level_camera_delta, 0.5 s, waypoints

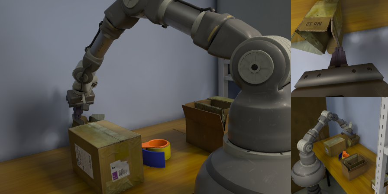R -294 263 1006, -34 82 46, -83 -3 -55, 2. Camera 418, -1 20 98, 100 6 0

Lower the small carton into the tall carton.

R566348512501500497498
